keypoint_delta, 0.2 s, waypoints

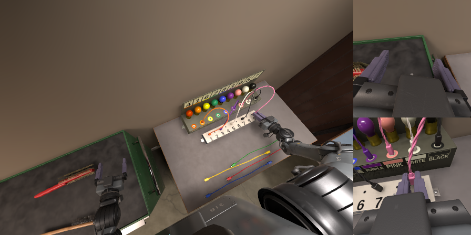R 555 808 346, -39 39 84, 91 0 42, 13. L -304 638 13, -27 40 87, 96 18 22, 94. Base. Head -25 68. Camera 888, 0 93 37, 100 0 0

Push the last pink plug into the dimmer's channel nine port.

R499502502511497508488496497 L500500500 E501500
